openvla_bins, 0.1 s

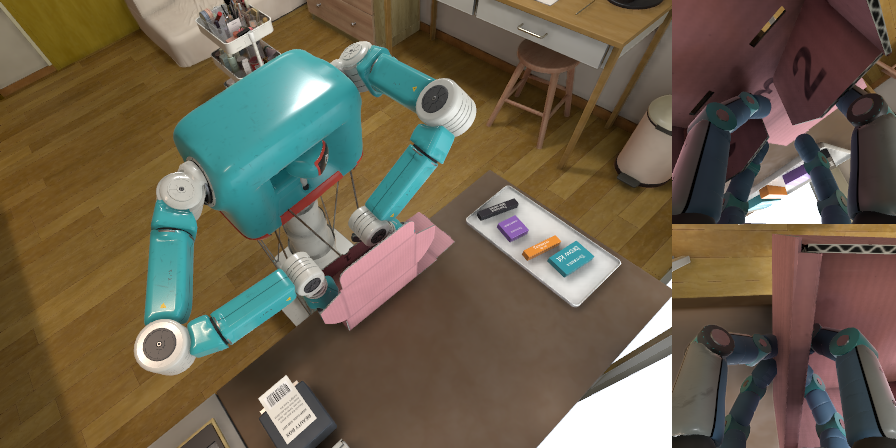R -15 198 1013, 25 45 86, 97 -5 -26, 10, tips 0 -12 118, 12 0 118, 0 11 118, -15 0 120. L 181 44 1062, 51 19 84, -61 -61 51, 52, tips 0 39 128, 22 0 126, 0 -26 127, -21 0 125. Base. Camera 1739, -14 -55 -82

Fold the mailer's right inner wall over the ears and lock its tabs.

127 128 129 128 127 129 0 128 128 128 128 128 128 128 128 128 128 128 128 128 129 129 120 121 134 12 128 129 127 130 128 127 128 126 127 126 128 127 128 128 128
